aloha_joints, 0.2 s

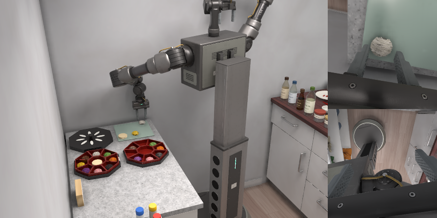R joints 8 144 55 128 -75 77 167, 230 -274 1538, 0 0 -100, 0 -100 0, 110. L joints 64 38 -93 95 -72 -22 125, 459 273 923, 0 0 -100, 33 94 0, 44. Torso joints 939. Base. Camera -1351 1306 1936, 75 -51 -42, -57 -82 -3
[1.110, 0.662, -1.627, 1.661, -1.253, -0.383, 2.178, 0.40, 0.142, 2.518, 0.965, 2.234, -1.317, 1.344, 2.908, 1.00, 0.939, 0.000, 0.000, 0.000]

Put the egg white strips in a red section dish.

[1.095, 0.657, -1.630, 1.637, -1.232, -0.390, 2.154, 0.48, 0.142, 2.518, 0.965, 2.234, -1.317, 1.344, 2.908, 1.00, 0.939, 0.000, 0.000, 0.000]
